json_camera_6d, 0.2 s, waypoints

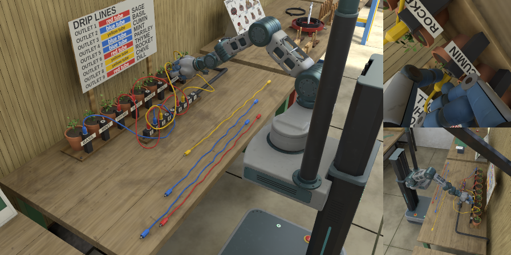R -96 -268 1752, -74 11 66, -51 55 -66, 4, tips 0 -21 159, -17 0 123, 0 1 148, 23 0 94. Base. Camera 916, -1 -82 -58
{"arm": {"position": [-0.096, -0.268, 1.752], "rotation": [0.436, 0.828, 0.354, -0.512, 0.551, -0.659], "gripper": 0.004, "thumb": [0.000, -0.021, 0.159], "index": [-0.017, 0.000, 0.123], "middle": [0.000, 0.001, 0.148], "ring": [0.023, 0.000, 0.094]}, "base": [0.000, 0.000, 0.000]}

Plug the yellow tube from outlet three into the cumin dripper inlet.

{"arm": {"position": [-0.095, -0.258, 1.759], "rotation": [0.439, 0.828, 0.349, -0.513, 0.550, -0.660], "gripper": 0.000, "thumb": [0.000, -0.004, 0.151], "index": [-0.024, 0.000, 0.113], "middle": [0.000, -0.012, 0.139], "ring": [0.024, 0.000, 0.098]}, "base": [0.000, 0.000, 0.000]}
